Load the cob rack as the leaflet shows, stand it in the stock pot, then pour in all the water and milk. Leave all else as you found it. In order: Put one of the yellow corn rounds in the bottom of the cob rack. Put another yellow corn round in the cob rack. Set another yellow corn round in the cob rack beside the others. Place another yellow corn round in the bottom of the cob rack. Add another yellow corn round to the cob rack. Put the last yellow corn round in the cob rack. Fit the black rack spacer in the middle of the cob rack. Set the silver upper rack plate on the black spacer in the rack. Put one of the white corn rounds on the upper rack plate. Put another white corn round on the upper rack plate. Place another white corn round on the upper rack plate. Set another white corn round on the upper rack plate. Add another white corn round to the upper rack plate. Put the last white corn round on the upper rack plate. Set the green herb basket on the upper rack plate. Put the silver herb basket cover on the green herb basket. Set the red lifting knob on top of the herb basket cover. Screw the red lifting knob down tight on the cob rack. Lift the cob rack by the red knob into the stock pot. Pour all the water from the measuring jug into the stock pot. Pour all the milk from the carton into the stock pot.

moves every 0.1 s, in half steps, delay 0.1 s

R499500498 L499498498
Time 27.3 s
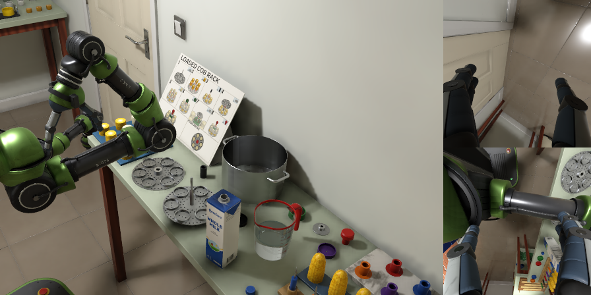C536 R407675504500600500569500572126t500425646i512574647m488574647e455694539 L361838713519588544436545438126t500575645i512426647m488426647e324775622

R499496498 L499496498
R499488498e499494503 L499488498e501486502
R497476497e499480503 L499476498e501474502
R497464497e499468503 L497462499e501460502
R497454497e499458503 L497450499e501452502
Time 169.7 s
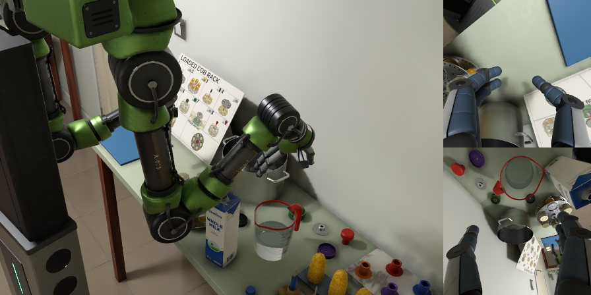C536 R547688493491594534404501472126t500425645i512574647m488574647e473692448 L458731582500600499498501600051t500535645i512467646m488466646e386692521

L444524622
L444524622
L444524624
L444524624
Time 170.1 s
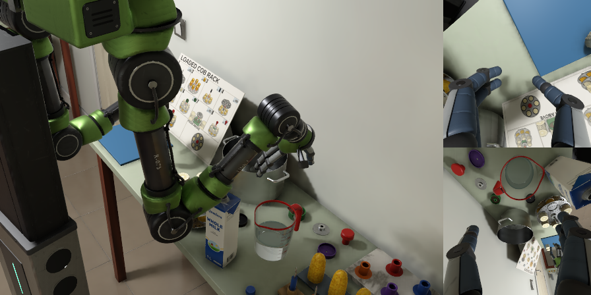C536 R547688494491594534404501472126t500425645i512574647m488574647e473692448 L448735603500600499498501600051t500535645i512467646m488466646e388692524

L444524624
L444524622
L444524622
L444524622
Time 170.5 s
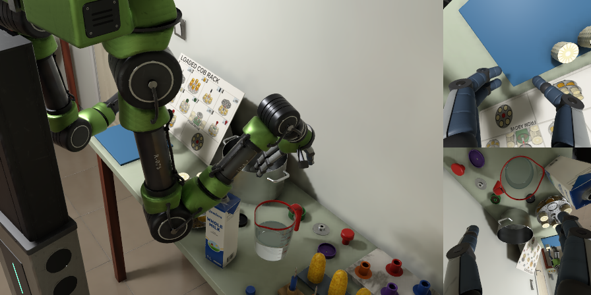C536 R547688494491594534404501472126t500425645i512574647m488574647e473692448 L439739624500600499498501600051t500535645i512467646m488466646e393691532

L446522617
L453518598
L464512574
L480506542
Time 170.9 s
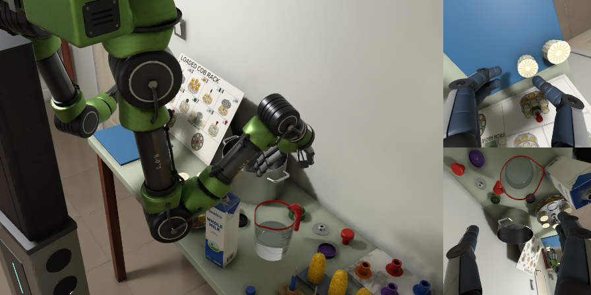C536 R547688494491594534404501472126t500425645i512574647m488574647e473692448 L430743643500600499498501600051t500535645i512467646m488466646e396688545

hold
L497498503
hold
hold
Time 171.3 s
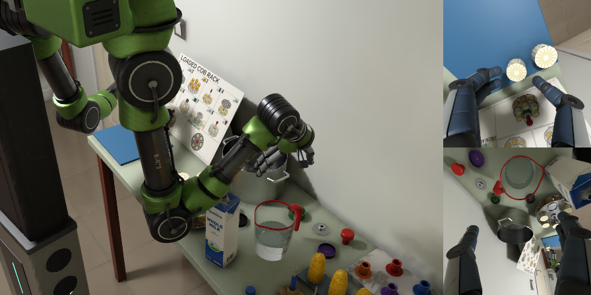C536 R547688494491594534404501472126t500425645i512574647m488574647e473692448 L428744647500600500498500600051t500535645i512467646m488466646e397687549

hold
L499500498
hold
L501500496
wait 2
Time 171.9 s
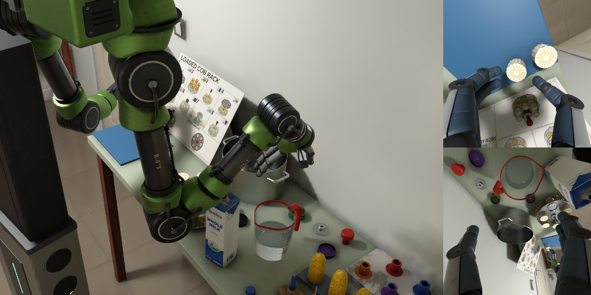C536 R547688494491594534404501472126t500425645i512574647m488574647e473692448 L428744647500600500498500600051t500535645i512467646m488466646e397687549

hold
hold
L499514498
L499528498
L499540498500498500500
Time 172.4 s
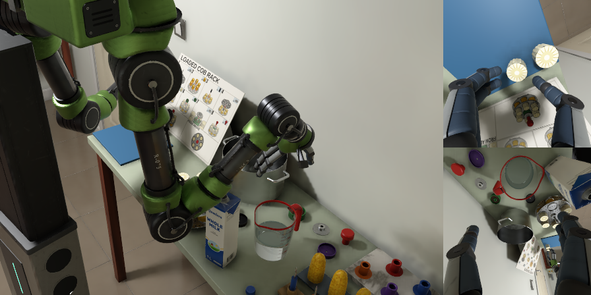C536 R547688494491594534404501472126t500425645i512574647m488574647e473692448 L429745647500600500498500600051t500535645i512467646m488466646e397687549

L500542500t500496500i500504500m500504500
L500538500i500505500m500505500
L499530498502500499500t500496500m500505500
L499518498t500496500i500505500m500505500
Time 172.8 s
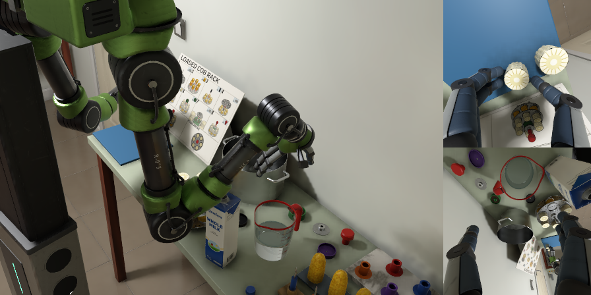C536 R547688494491594534404501472126t500425645i512574647m488574647e473692448 L429752647500600500497500600044t500531645i512470646m488470647e397687550

Lt500496500i500505500m500505500
Lt500496500i500505500m500505500
Lt500501500i500505500m500500501
Lt500499500i500501500m500501500
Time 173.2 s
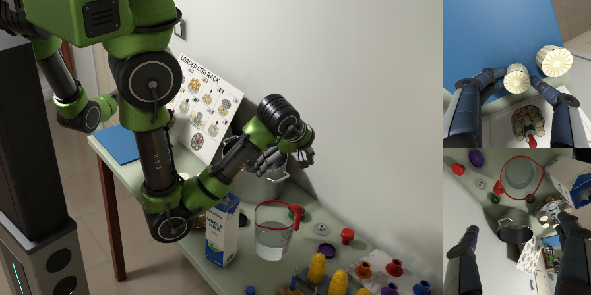C536 R547688494491594534404501472126t500425645i512574647m488574647e473692448 L429754647500600500497500600037t500529645i512475647m488473647e397687550

L499496496t500494499i500503499m500505499
L503478491t500488497i500506498m500509497
L512458477t500490497m500507498
L533448446i500507498m500508498
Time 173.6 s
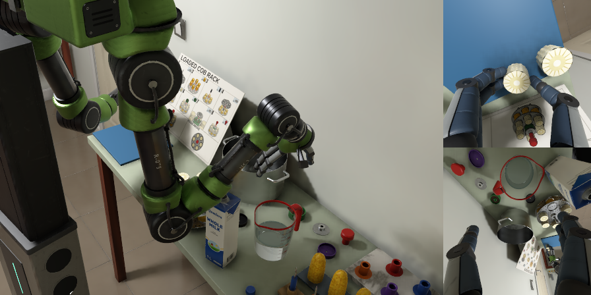C536 R547688494491594534404501472126t500425645i512574647m488574647e473692448 L429752647500600500497500600035t500527645i512475646m488474647e397687549

L552452413t500491498
L566458389t500490498i500508498m500509498
L571462384t500489498i500509498m500510498
L573464383t500488496i500510497m500511497
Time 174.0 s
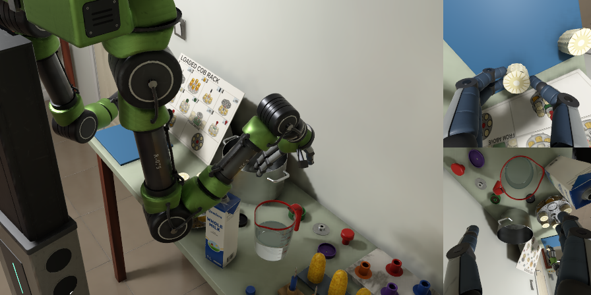C536 R547688494491594534404501472126t500425645i512574647m488574647e473692448 L438745633500600501498499600035t500527645i512475646m488474647e396690541

L573464383
L572466381
L572466381t500488497
L572464381
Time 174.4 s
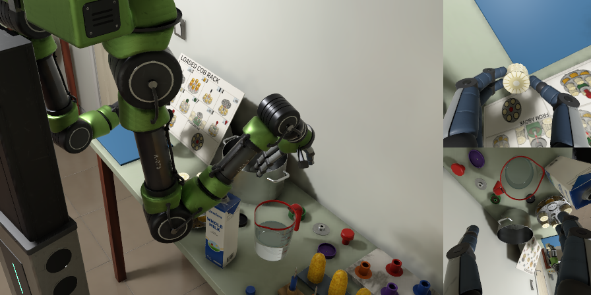C536 R547688494491594534404501472126t500425645i512574647m488574647e473692448 L451739613500600501497499600034t500526644i512475646m488474647e394691531

L573464383
L573464383
L573466383
L572464381
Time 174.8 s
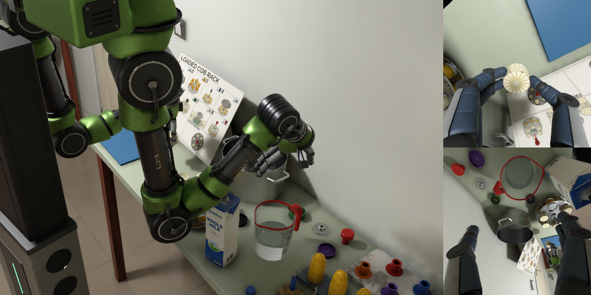C536 R547688493491594534404501472126t500425645i512574647m488574647e473692448 L463733593500600501497499600034t500527645i512476646m488474647e393692527

L573464383
L571464384
L573464383
L573464383
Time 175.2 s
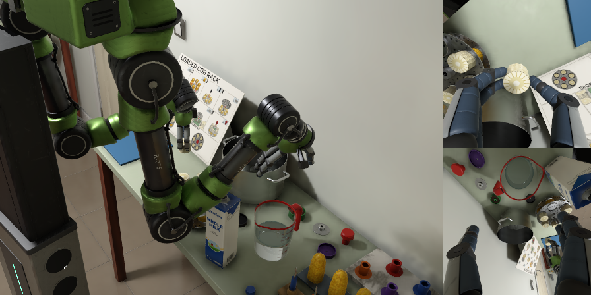C536 R547688493491594534404501472126t500425645i512574647m488574647e473692448 L476727573500600501497499600034t500527645i512476646m488474647e397691526

L572464381
L568468381
L563476378
L544498373
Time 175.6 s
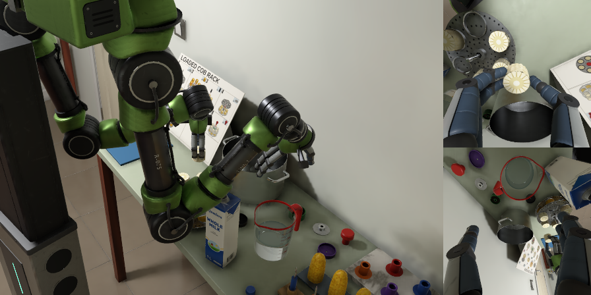C536 R547688493491594534404501472126t500425645i512574647m488574647e473692448 L489721553500600501497499600034t500527645i512476646m488474647e406690524

L527522370
L510540369
L500550372
L498544392
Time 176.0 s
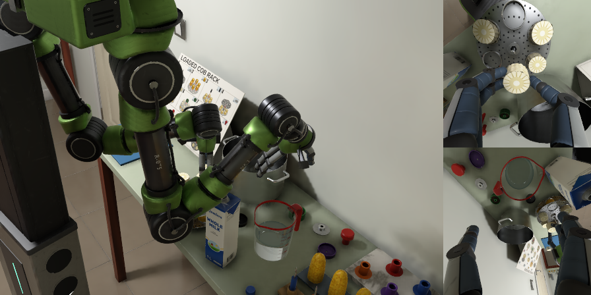C536 R547688493491594534404501472126t500425645i512574647m488574647e473692448 L494725531500600501497499600034t500527645i512476646m488474647e410689520

L495536418
L498520453
hold
hold
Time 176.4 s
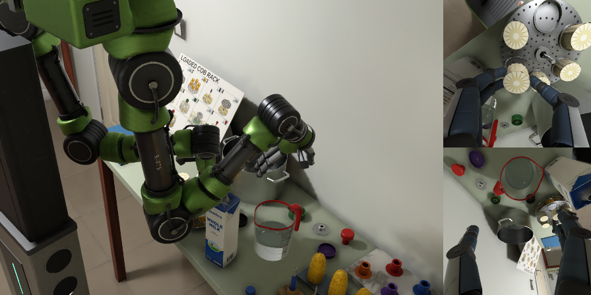C536 R547688493491594534404501472126t500425645i512574647m488574647e473692448 L494731518500600501497499600034t500527645i512476646m488474647e411689516

hold
L496498501
hold
hold
hold
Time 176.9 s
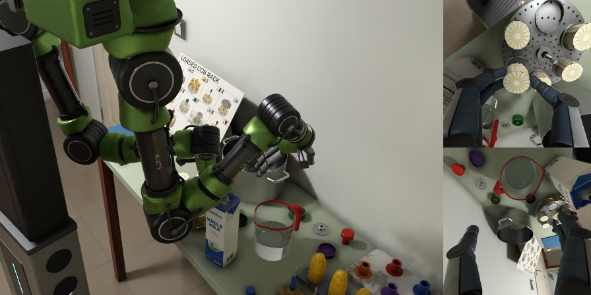C536 R547688493491594534404501472126t500425645i512574647m488574647e473692448 L494731517500600500497500600034t500527645i512476646m488474647e411689516

L496498501
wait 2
L496512501
L496528499
L496540499
L496542499498500501500
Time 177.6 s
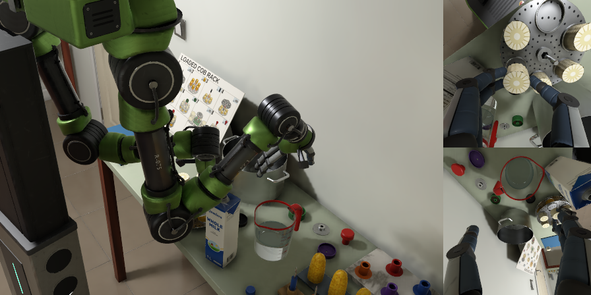C536 R547688493491594534404501472126t500425645i512574647m488574647e473692448 L494733518500600500497500600034t500527645i512476646m488474647e410689516

L496538501
L496532501t500491498i500508498m500508498
L496520501t500497499i500503499m500503499
Lt500501500i500499500m500499500
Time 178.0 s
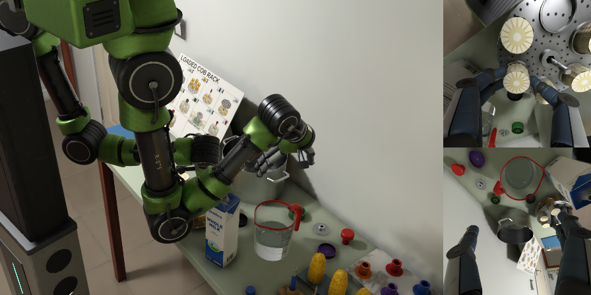C536 R547688493491594534404501472126t500425645i512574647m488574647e473692448 L494740518500600500497500600035t500527645i512476646m488474647e409689517

Lt500502500i500498500m500498500
L497496499t500503500i500497500m500497500
L496476499t500504500i500496500m500496500
L495454504i500495500m500496500
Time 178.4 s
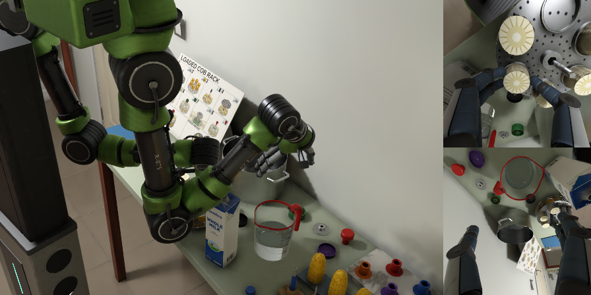C536 R547688493491594534404501472126t500425645i512574647m488574647e473692448 L493741518500600500497500600040t500529645i512473646m488472647e409689517

L485430526t500504500i500494500m500495500
L470420553
L455432583m500498500
L444452603500502500500t500501501
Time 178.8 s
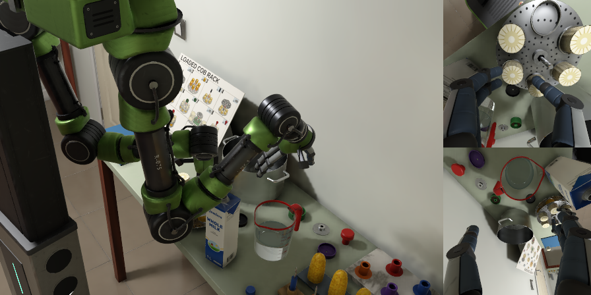C536 R547688493491594534404501472126t500425645i512574647m488574647e473692448 L492731521500600500498500600049t500534645i512467646m488467647e408689518

L437472614
L436478618
L436482618
L436486618
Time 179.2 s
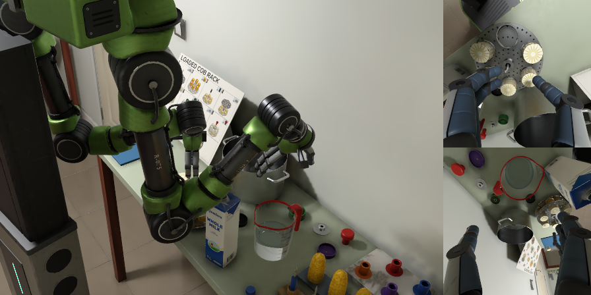C536 R547688493491594534404501472126t500425645i512574647m488574647e473692448 L482725539500600499498501600051t500535646i512466646m488466647e399691521

L434492619503502501500
L434498619
L436504618
L436510618
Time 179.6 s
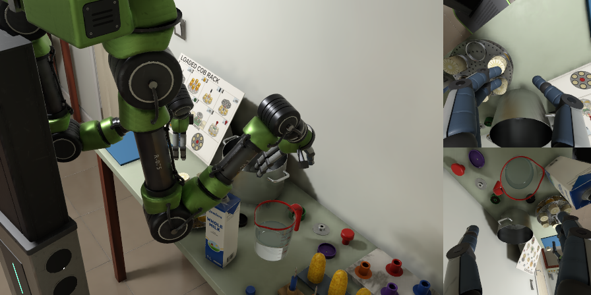C536 R547688493491594534404501472126t500425645i512574647m488574647e473692448 L471723560500600499499501600051t500535646i512466646m488466647e391692523

L436516618
L436522618502502499500
L437524616
L437526616
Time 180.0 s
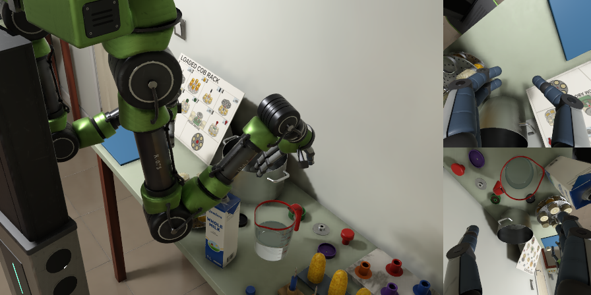C536 R547688493491594534404501472126t500425645i512574647m488574647e473692448 L461725580500600499500501600051t500535646i512466646m488466647e388692523

L437526616
L438528618
L438526618502502499500
L438526618
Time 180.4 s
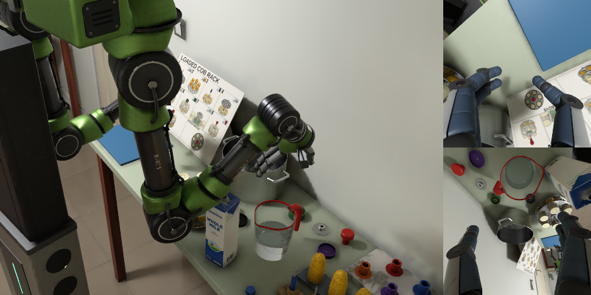C536 R547688493491594534404501472126t500425645i512574647m488574647e473692448 L450730600500600499500501600051t500535646i512466646m488466647e389692524

L437526616
L437526616
L437526616
L440526617502502499500
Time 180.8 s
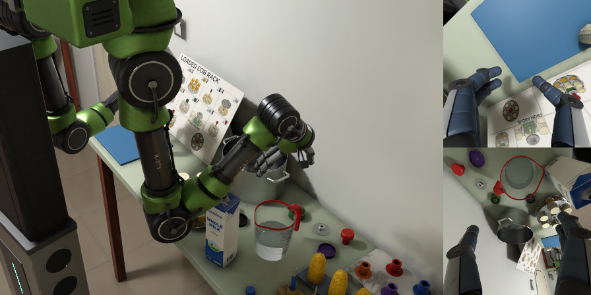C536 R547688494491594534404501472126t500425645i512574647m488574647e473692448 L439735620500600499501501600051t500535646i512466646m488466647e392691531

L439526615
L437524616
L437524616
L440524611
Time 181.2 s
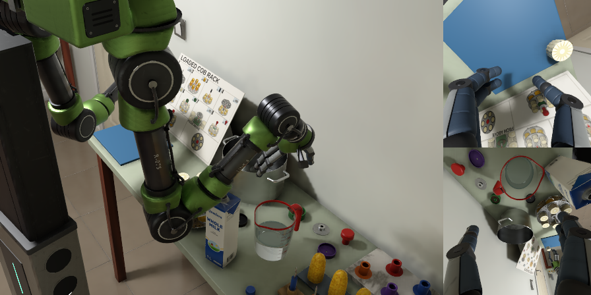C536 R547688494491594534404501472126t500425645i512574647m488574647e473692448 L429739640500600499502501600051t500535646i512466646m488466647e395689543

L449520593
L461514571
L477506541503502501500
L488502516
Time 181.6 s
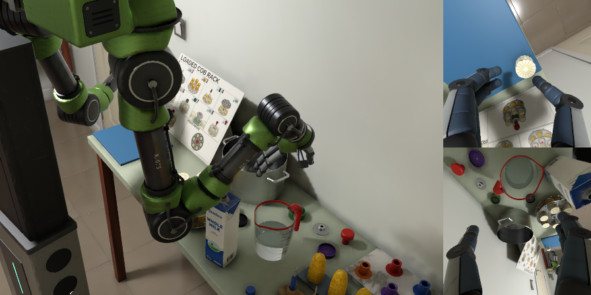C536 R547688494491594534404501472126t500425645i512574647m488574647e473692448 L420743657500600499502501600051t500535646i512466646m488466647e396685557

hold
hold
hold
hold
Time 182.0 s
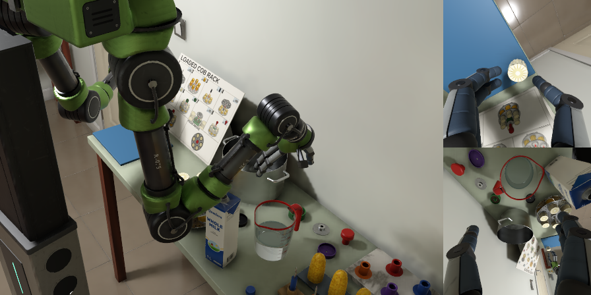C536 R547688494491594534404501472126t500425645i512574647m488574647e473692448 L419744660500600500503500600051t500535646i512466646m488466647e396684559

hold
L501498497
L503498497
hold
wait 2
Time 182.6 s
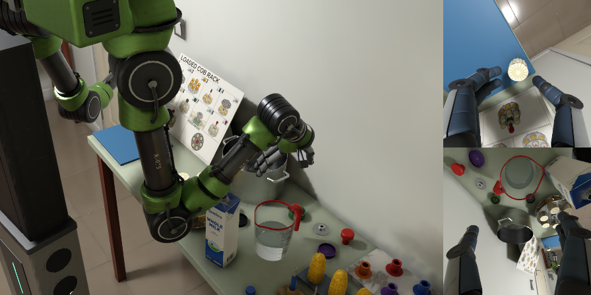C536 R547688494491594534404501472126t500425645i512574647m488574647e473692448 L419744659500600500503500600051t500535646i512466646m488466647e396684558

L500512500
L501528502
L501540502
L499542503t500495500i500504500m500504500
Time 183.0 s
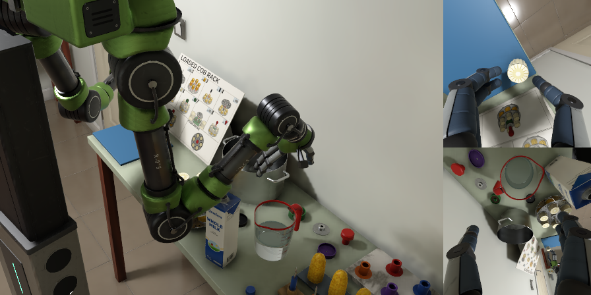C536 R547688494491594534404501472126t500425645i512574647m488574647e473692448 L419747660500600500503500600051t500535646i512466646m488466647e396684559

L498538501m500505500
L497532499t500495500i500505500m500505500
Lt500494500i500505500m500505500
L499508498t500494500i500505500m500505500
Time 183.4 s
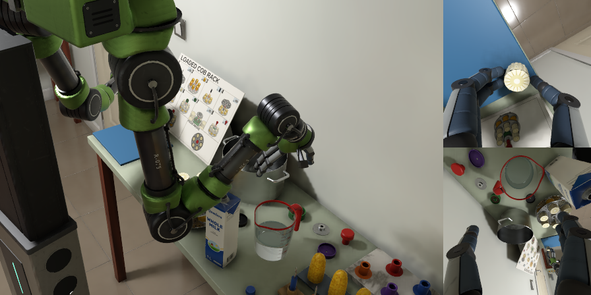C536 R547688494491594534404501472126t500425645i512574647m488574647e473692448 L419753660500600500503500600042t500530646i512471646m488471647e396683560

Lt500494500i500504500m500505500
Lt500500499i500504501m500501500
Lt500496499i500502500m500503499
L501496496t500490497i500505498m500507498
L503478489t500485495i500508497m500511497
L508460472499504498500t500487497m500510498
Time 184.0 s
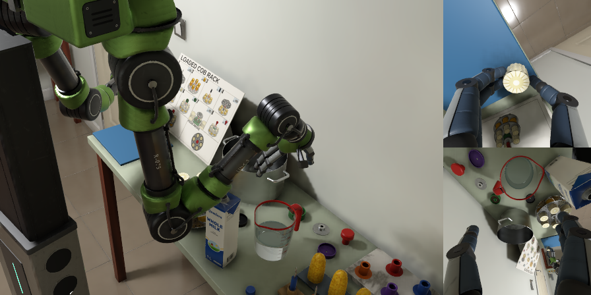C536 R547688494491594534404501472126t500425645i512574647m488574647e473692448 L419754660500600500503500600036t500527646i512474647m488473647e396683560

L521454439499512498500t500489497
L532460402500518500500
L543468376500524500500t500488496i500509498m500512497
L547472368500526500500t500487496
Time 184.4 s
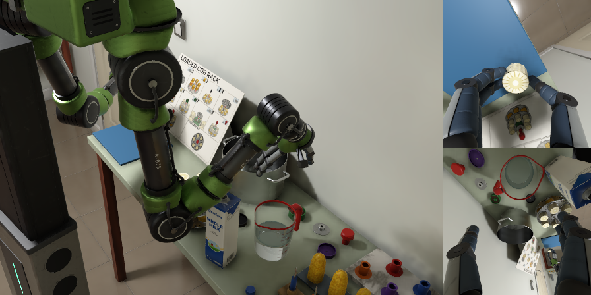C536 R547688494491594533404501472126t500425645i512574647m488574647e473692448 L422748652500600500508500600035t500525645i512474646m488472647e395687552

L549474368500526500500
L549476368500526500500
L547476368500526500500
L547474368497526499500
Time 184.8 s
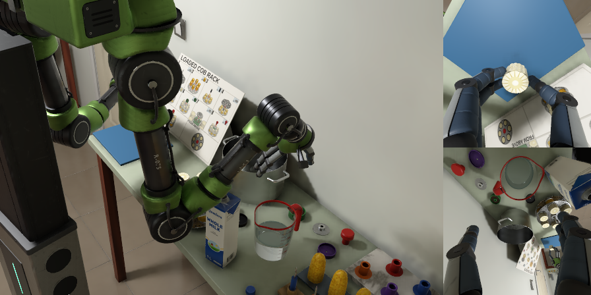C536 R547688493491594534404501472126t500425645i512574647m488574647e473692448 L431743630500600501523499597034t500525645i512474646m488472647e391691533

L547474368497526499500
L547474368497526499500
L546476366497526499500
L547476368497524499500
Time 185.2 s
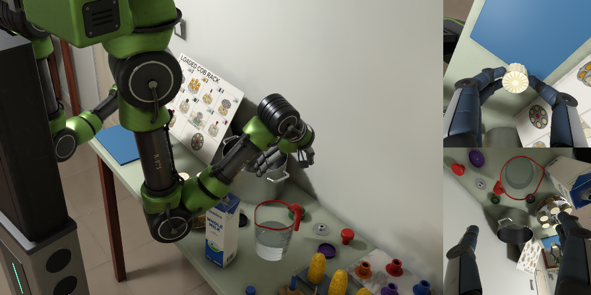C536 R547688494491594534404501472126t500425645i512574647m488574647e473692448 L439739607500600500538500593034t500525645i512474646m488472647e385692519

L547476368497524499500
L547476368500526500500
L547476368500526500500
L547476368500526500500
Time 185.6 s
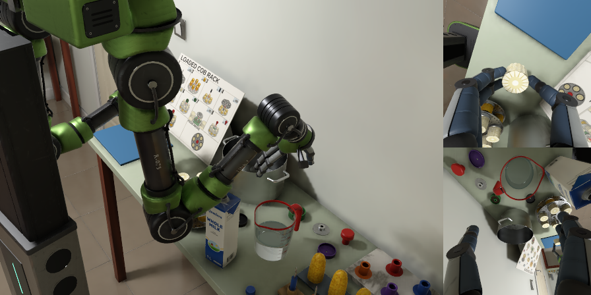C536 R547688493491594534404501472126t500425645i512574647m488574647e473692448 L447735585500600500551500586034t500525645i512474646m488472647e376691512

L547476368497526499500
L549476368497526499500
L549476368497526499500
L549478368497526499500
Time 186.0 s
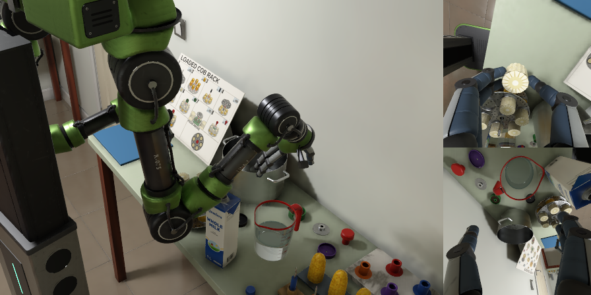C536 R547688493491594534404501472126t500425645i512574647m488574647e473692448 L456731563500600501564500577034t500525645i512474646m488472647e368690513

L547488368497526499500
L548500370497524499500
L541512389497520499500
L530516413498516501500
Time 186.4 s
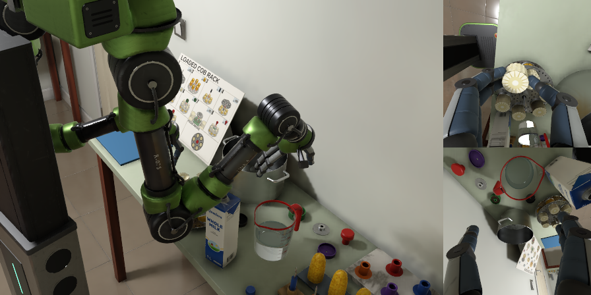C536 R547688494491594534404501472126t500425645i512574647m488574647e473692448 L464728541500600501575500566034t500525645i512474646m488472647e367690519

L518512448
hold
hold
L499500498
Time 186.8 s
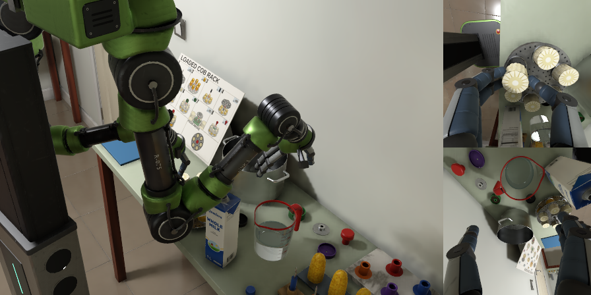C536 R547688493491594534404501472126t500425645i512574647m488574647e473692448 L468730529500600500579500561034t500525645i512474646m488472647e370691522

Lt500488497i500510497
R498502501t500505500i500496500m500496500 L500502500
R507516515496498499500t500512500i500488500m500488500 L499514503499502498500
R518536532491496497500t500512500 L499528503
